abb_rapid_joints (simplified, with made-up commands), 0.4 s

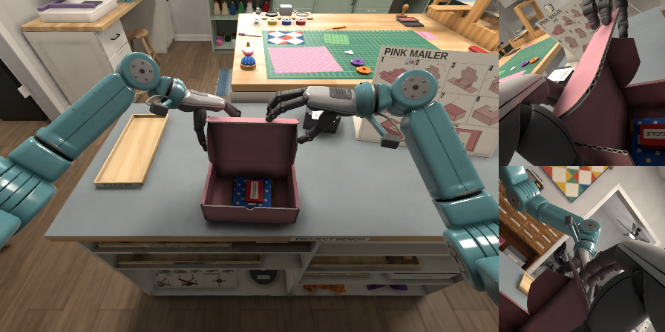R joints 52 26 -22 90 100 -72 -52, 540 -82 1029, 13 61 -79, 9 78 62, 78, tips 15 0 124, 21 93 125, 5 93 125. L joints 72 25 -51 74 88 -69 -18, 582 67 966, -16 -26 -95, -54 83 -14, 79, tips 15 0 124, 21 -94 125, 4 -93 125. Torso joints 277. Base. Head 0 48. Camera 159 0 1330, 67 0 -74, 0 -100 0
T_ROB_R: MoveAbsJ [52.2,26.2,-22.0,89.6,99.7,-72.0,-52.5], v10, fine, tool0;
T_ROB_R: g_MoveTo 78.4;
T_ROB_R: Set_thumb [15.4,-0.1,124.0];
T_ROB_R: Set_index [21.0,93.2,125.3];
T_ROB_R: Set_middle [4.6,93.4,125.1];
T_ROB_L: MoveAbsJ [72.4,25.4,-51.3,74.0,88.2,-69.2,-18.0], v10, fine, tool0;
T_ROB_L: g_MoveTo 79.1;
T_ROB_L: Set_thumb [14.8,0.5,124.2];
T_ROB_L: Set_index [21.3,-93.8,124.8];
T_ROB_L: Set_middle [4.2,-93.4,124.9];
Set_torso [277.3];
Set_base [0.0,0.0,0.0];
Set_head [0.0,48.1];

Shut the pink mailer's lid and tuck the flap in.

T_ROB_R: MoveAbsJ [49.9,25.0,-22.5,86.9,103.4,-77.8,-66.3], v100, fine, tool0;
T_ROB_R: g_MoveTo 78.2;
T_ROB_R: Set_thumb [15.5,0.1,124.1];
T_ROB_R: Set_index [20.8,92.8,125.0];
T_ROB_R: Set_middle [4.6,93.0,125.0];
T_ROB_L: MoveAbsJ [69.3,27.4,-49.6,78.1,89.4,-66.9,-19.3], v50, fine, tool0;
T_ROB_L: g_MoveTo 77.4;
T_ROB_L: Set_thumb [14.9,-1.2,124.2];
T_ROB_L: Set_index [21.1,-94.3,124.9];
Set_base [-0.1,-0.1,0.0];
